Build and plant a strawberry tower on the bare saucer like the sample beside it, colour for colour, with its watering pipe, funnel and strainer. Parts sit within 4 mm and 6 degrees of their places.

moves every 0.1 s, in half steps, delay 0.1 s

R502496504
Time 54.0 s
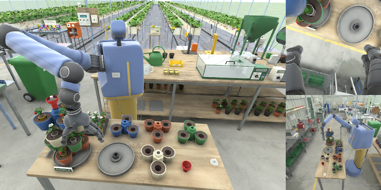C532 R427649377500600500598500519152t500408677i515590678m485590678e341540443

R502494502
R502488502e500496496
R502478504e500484496
R502468504e500474496
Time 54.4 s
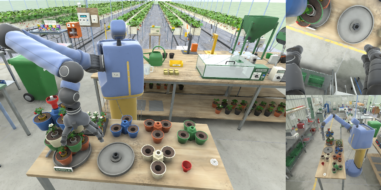C532 R427647377500600500598500519152t500408677i515590678m485590678e341537443

R500460504e500468496
R502450502e500462498
R502442502e500458500
R502450504e500460498
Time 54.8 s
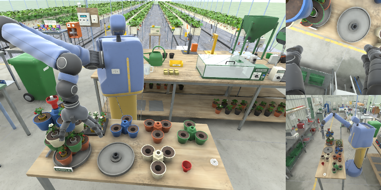C532 R427638377500600500598500519152t500408677i515590678m485590678e341531443

R502454504e500460496
R502452504e500460496
R502450502e500460498
R502456502e500464498
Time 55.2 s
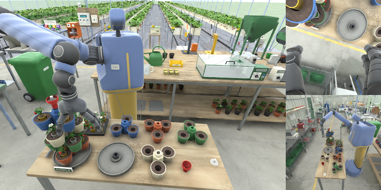C532 R427627377500600500598500519152t500408677i515590678m485590678e341519444

R502460504e500466496
R502456504e500464496
R500456504e500464496
R502456504e500464498
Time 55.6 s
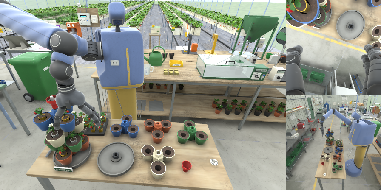C532 R427619377500600500598500519152t500408677i515590678m485590678e341512444

R502460504e500466496
R502458502e500464496
R502456502e500462496
R502454504e500462496
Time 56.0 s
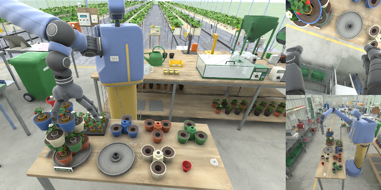C532 R427611377500600500598500519152t500408677i515590678m485590678e341503444

R502452504e500462496
R502454504e500462496
R502454504e500462496
R502454504e500462496
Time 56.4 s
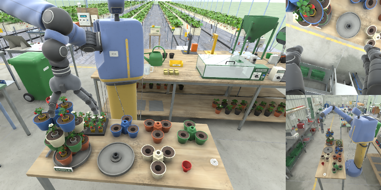C532 R427600377500600500598500519152t500408677i515590678m485590678e341492443

R502452504e500460498
R502456504e500462496
R502460504e499464494
R502466502e499466494
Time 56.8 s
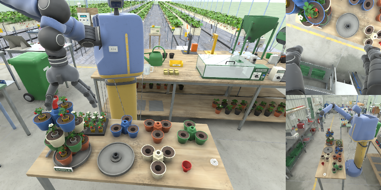C532 R427591377500600500598500519152t500408677i515590678m485590678e341483443

R502476502e499478494
R502484504
hold
hold
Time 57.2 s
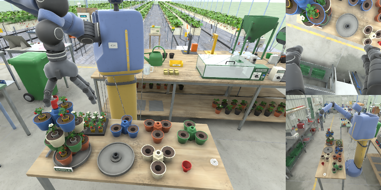C532 R427588377500600500598500519152t500408677i515590678m485590678e341479443

hold
R502496504
hold
B500503498
B500511491
B501523481
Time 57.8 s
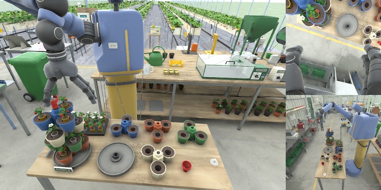C532 R426588377500600500598500519152t500408677i515590678m485590678e342479445

B501535471
B502546463
B503554457
B503561452
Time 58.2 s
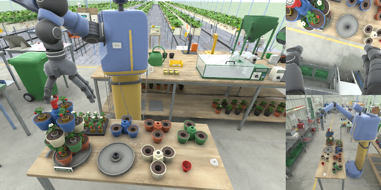C532 R425588382500600500599500511152t500408677i515590678m485590678e346479454

B503564449
B504565447
B504563448
B503559452
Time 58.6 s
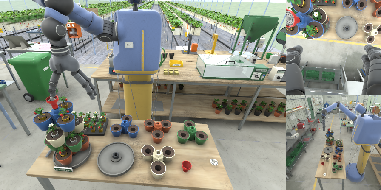C532 R423588391500600500600500496152t500408677i515590678m485590678e355479475

B503553458
B502544465
B501533473
B500522483
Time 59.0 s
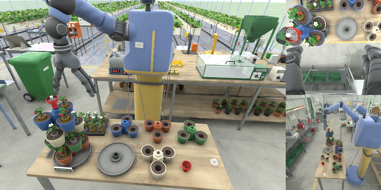C532 R422588400500600500598500482152t500408677i515590678m485590678e366479493

B500510492
B498507493
B494515487
B490527477
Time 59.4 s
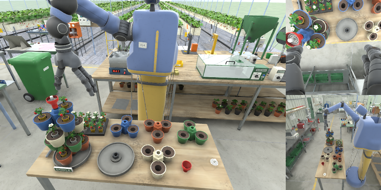C532 R420589402500600500598499479152t500408677i515590678m485590678e369479498

B486538467
B483547459
B481555452
B479559449
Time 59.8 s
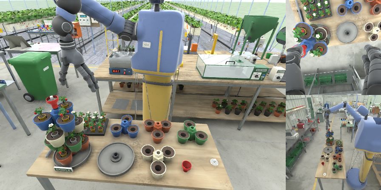C532 R423587417500600500595500469152t500408677i515590678m485590678e383478519

B478561448
B478561448
B479558449
B481553454
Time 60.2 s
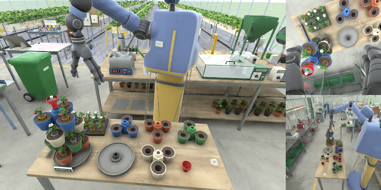C532 R426588434500600500590500456152t500408677i515590678m485590678e397479538

B483547460
B485538467
B489527475
B494516486
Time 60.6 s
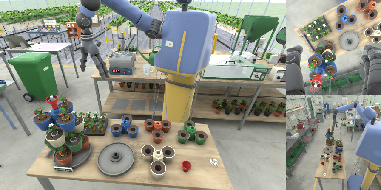C532 R431588451500600500583500445152t500408677i515590678m485590678e417479559

hold
hold
hold
hold
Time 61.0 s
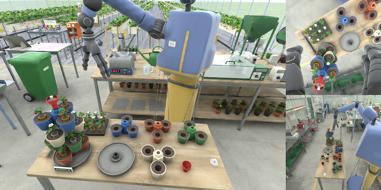C532 R431588453500600500582500443152t500408677i515590678m485590678e418480560

hold
hold
hold
hold
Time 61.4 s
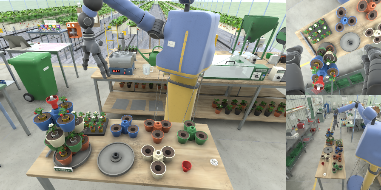C532 R432588453500600500583500444152t500408677i515590678m485590678e418479560

hold
R524518502500498500500t500506500i500494500m500494500
R549540504500496500500t500512500i500488500m500488500
R569560504500492500500t500511500i500489500m500489500
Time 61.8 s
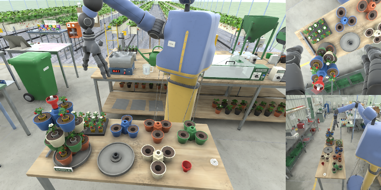C532 R434591453500600500583500444152t500412677i515586679m485586679e418481558

R577568504500490500500t500510499i500490499m500490499e491528471
R581572503500490500500t500507499i500490499m500490499e495528464
R581572503498490500500t500506500i500489500m500489500e495532462
R579574505500488498500t500506500i500488500m500488500e493538460
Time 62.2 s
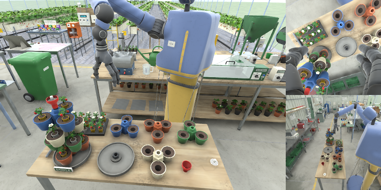C532 R450606453499600500587501450124t500425676i515572678m485572678e417486550

R579574507500488498500t500507500i500488500m500488500e496538456
R579574507500488498500t500508500i500488500m500488500e500540450
R581574505498486500500t500508500i500488500m500488500e503540446
R581574503498486500500t500508500i500489500m500489500e505542443
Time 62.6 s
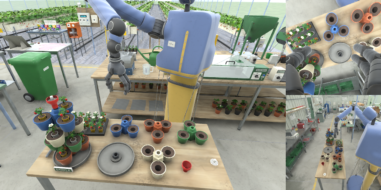C532 R464621454500600500590501457105t500432677i515559678m485559678e418491542

R581574505500486498500t500509500i500495500m500495500e509544441
R579574505500486498500t500509500i500496500m500496500e511546439
R577572506500486498500t500510500e515548437
R579572505498486498500t500499500e521550434
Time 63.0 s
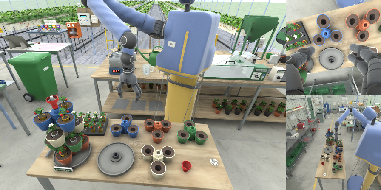C532 R483640455500600500595500468084t500443677i515550678m485550678e422502524

R579574505498486500500t500507500i500492500m500492500
R581574505500488500500t500501500i500499500m500499500
R579574505500488500500t500511499i500494499m500494499
R579574505498488498500t500502500i500503500m500503500e534560433
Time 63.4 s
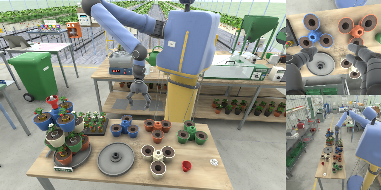C532 R499656456500600501597501478075t500448677i515546678m485546678e429513508

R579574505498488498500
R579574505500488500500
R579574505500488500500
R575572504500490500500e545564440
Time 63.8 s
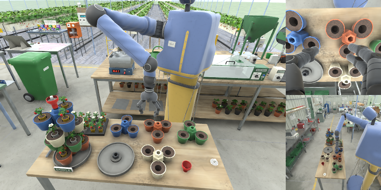C532 R516673456500600500599500487075t500451677i515548678m485548678e439526492

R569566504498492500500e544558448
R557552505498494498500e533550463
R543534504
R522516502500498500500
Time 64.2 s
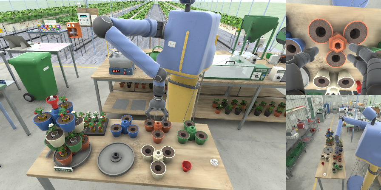C532 R529687457500600500600500492075t500450677i515548678m485548678e447536483

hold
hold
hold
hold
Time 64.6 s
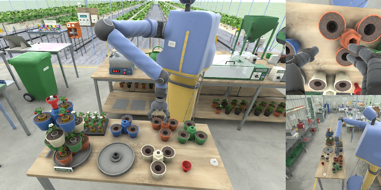C532 R530688457500600500600500493075t500450677i515548678m485548678e448537482

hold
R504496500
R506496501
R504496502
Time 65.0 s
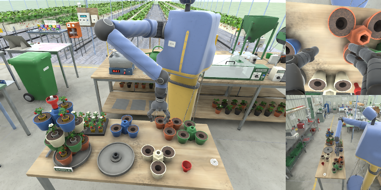C532 R530688457500600500600500493075t500450677i515548678m485548678e448537482

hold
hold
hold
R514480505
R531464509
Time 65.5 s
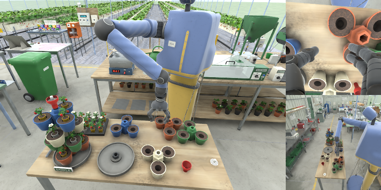C532 R530688457500600500600500493075t500450677i515548678m485548678e448537482

R556466517
R576480524e545498468
R585500527e559512459
R576518524e557526461
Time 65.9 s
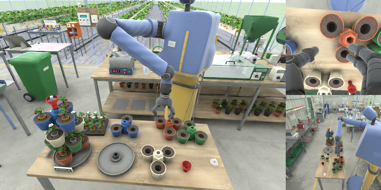C532 R543682461500600500600500493075t500450677i515548678m485548678e458535475

R554530518
R527532510
R510520503498500500500
hold
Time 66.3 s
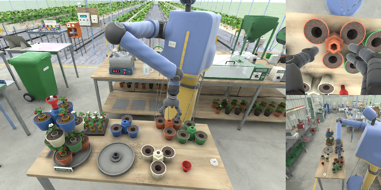C532 R552687464500600500600500493075t500450677i515548678m485548678e464540471

hold
hold
hold
hold
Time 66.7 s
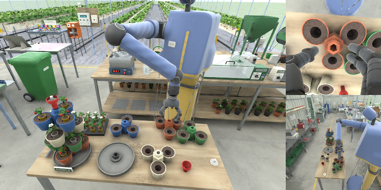C532 R553688464500600499600500493075t500450677i515548678m485548678e465541471

R502520502502500500500
R502540504
R502544502
R502536500e506526496
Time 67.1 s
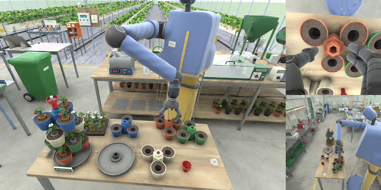C532 R553694464500600500600500493075t500450677i515548678m485548678e465547470

R502530502e502524498
R504522502e502520498
R502512500e498514500
R502502500
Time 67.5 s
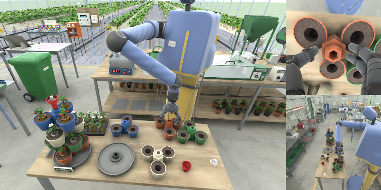C532 R553700464500600500600500493075t500450677i515548678m485548678e466551469

hold
hold
Rt500504500i500496500m500496500
Rt500505500i500495500m500495500
R502498502i500495500m500495500
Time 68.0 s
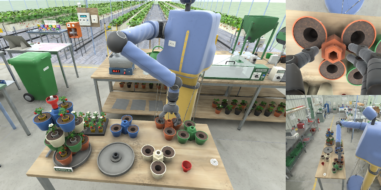C532 R552700464499600500600501493072t500451677i515547678m485547678e466551469

Rt500505500i500495500m500495500
Rt500505500i500495500m500495500
R504498500t500505500i500495500m500495500
Rt500505500i500499500m500499500
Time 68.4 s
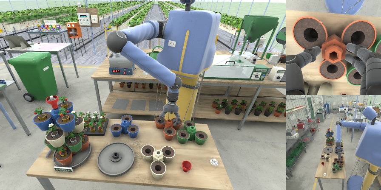C532 R552700464500600500600500493062t500457677i515541678m485541678e466551469

Rt500501500m500501500
Rt500509498i500493499m500493499
Rt500517496i500485497m500485497
R502496502t500524493i500480495m500480495
R502476502t500523494i500481496m500481496
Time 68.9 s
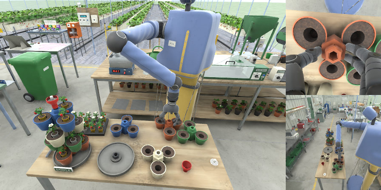C532 R552700464500600500600500493056t500460676i515539678m485539678e466551470

R502454500t500524494i500481496m500481496
R500438496
R495432492e485446513
R476436478e478440520
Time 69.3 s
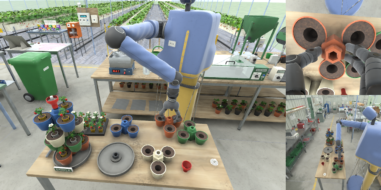C532 R552689464500600500600500493056t500460676i515539678m485539678e464542471

R457446462
R439454447
R431460440
R426462434e457464538
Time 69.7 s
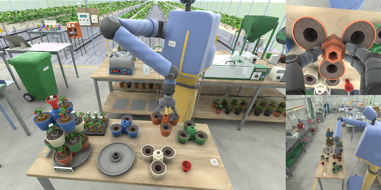C532 R539679453500600500600500493056t500460676i515539678m485539678e454532478

R426466434e461466535
R428472436e466474531
R426474434e468482529
R422478432e476484524
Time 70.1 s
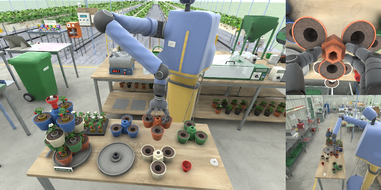C532 R523673439500600501600500493056t500460676i515539678m485539678e447526485

R422480432e482484520
R422484432e485490515
R424488434e483502513
R424490432e489502509
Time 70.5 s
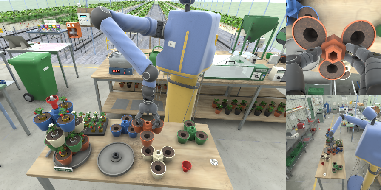C532 R507671426500600501600500493056t500460676i515539678m485539678e444523488

R422492432e496504502
R422492432e500508498
R424494432e503510494
R424500434e503520492
